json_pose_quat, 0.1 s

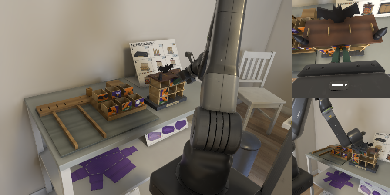R 496 -325 143, 71 1 -71, 1 -100 0, 10. Base. Camera -162 448 547, 68 -58 -45, -62 -78 7
{"arm": {"position": [0.496, -0.325, 0.143], "rotation": [0.003, -0.924, -0.002, -0.382], "gripper": 0.010}, "base": [0.000, 0.000, 0.000]}

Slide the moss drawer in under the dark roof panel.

{"arm": {"rotation": [0.002, -0.924, -0.002, -0.383], "gripper": 0.026}}
